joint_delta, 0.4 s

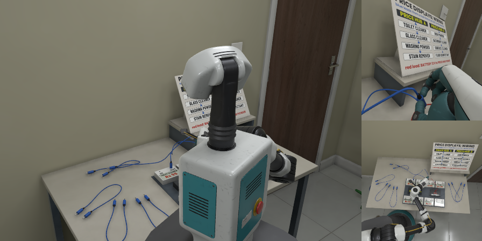R joints -16 52 110 -21 -70 115, 428 -550 130, 55 -30 -78, 17 -88 45, 2, tips 19 34 107, 19 57 108, 6 46 62, -10 43 56, -23 42 51. Torso joints 351. Base. Camera -350 638 899, 54 -73 -42, -80 -60 2

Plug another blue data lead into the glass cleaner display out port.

R511489539570532574498t501509496i501492495m500500500r500500500l501499500 B500500500
